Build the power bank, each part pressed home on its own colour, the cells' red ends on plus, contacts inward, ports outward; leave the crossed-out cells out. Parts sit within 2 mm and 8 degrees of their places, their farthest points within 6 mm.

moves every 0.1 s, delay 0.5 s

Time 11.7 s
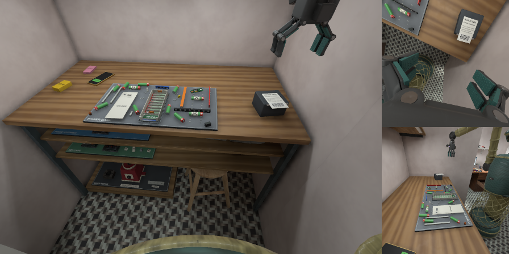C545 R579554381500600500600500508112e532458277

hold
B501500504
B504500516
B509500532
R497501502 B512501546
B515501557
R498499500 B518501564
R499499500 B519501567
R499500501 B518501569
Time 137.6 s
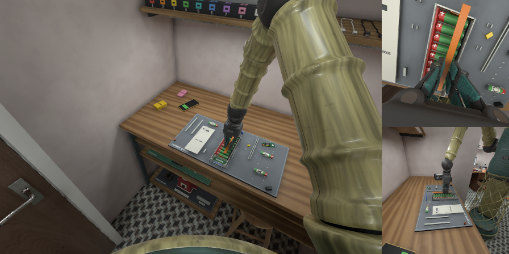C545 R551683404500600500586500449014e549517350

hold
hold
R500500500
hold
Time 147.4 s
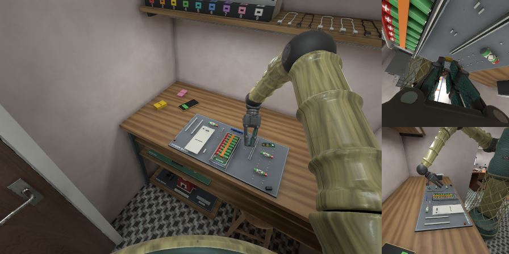C545 R576678399485570431598500479015e576547361

R492513486500518500500
R495519493500510500500
R498519498
R500513500
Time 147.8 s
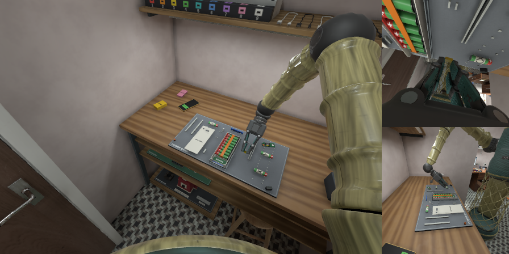C545 R570678389457571444579500439015e587538356

R500506500
hold
hold
hold
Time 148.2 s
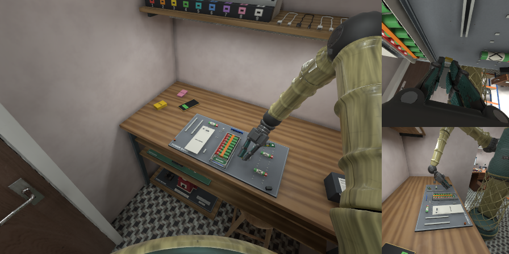C545 R567684384445570455563500423015e596536353

hold
hold
R500504500
R500508500
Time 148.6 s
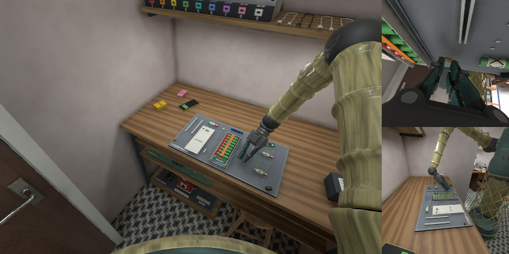C545 R568687384445570455563500423015e597539354

R500510500
R500509500500500499500
R499506500
R499503500
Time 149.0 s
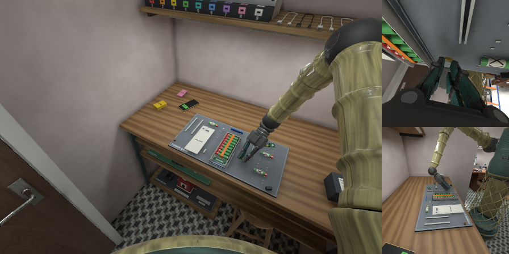C545 R568687384445570455563500423015e596539354

hold
R500500500500500500510
R500500500500500500507
hold
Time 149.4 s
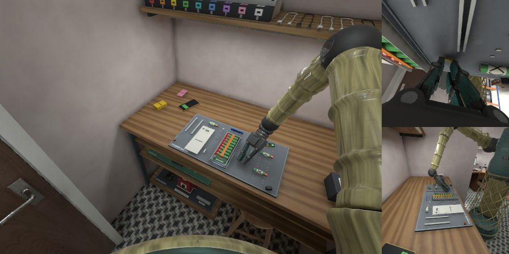C545 R568691384445570455564500423015e596543355

hold
hold
hold
hold
